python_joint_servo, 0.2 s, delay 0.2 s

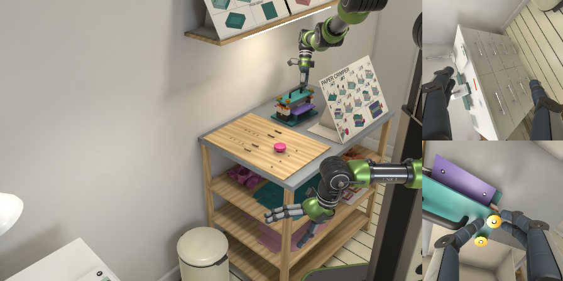R joints 94 48 30 13 -113 20, 65 -792 136, -1 -3 -100, -39 -92 4, 28, tips 0 -23 145, 12 22 147, -12 22 146. L joints -5 -26 121 0 -85 0, 416 191 138, 76 -7 -65, -64 6 -76, 126, tips 0 75 145, 12 -74 147, -12 -74 147. Torso joints 778. Base. Camera 676 1037 996, -6 -85 -52, -99 10 -6
right.servo_j([1.635, 0.830, 0.517, 0.223, -1.970, 0.354])
right.gripper.move(0.028)
right.move_thumb(0.000, -0.023, 0.145)
right.move_index(0.012, 0.022, 0.147)
right.move_middle(-0.012, 0.022, 0.146)
left.servo_j([-0.082, -0.460, 2.108, 0.001, -1.476, -0.006])
left.gripper.move(0.126)
left.move_thumb(0.000, 0.075, 0.145)
left.move_index(0.012, -0.074, 0.147)
left.move_middle(-0.012, -0.074, 0.147)
torso.move(0.778)
base.move(0.000, 0.000, 0.000)

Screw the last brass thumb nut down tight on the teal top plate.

right.servo_j([1.655, 0.790, 0.597, 0.358, -1.946, 0.592])
right.gripper.move(0.019)
right.move_thumb(0.000, -0.019, 0.145)
right.move_index(0.012, 0.017, 0.147)
right.move_middle(-0.012, 0.018, 0.146)
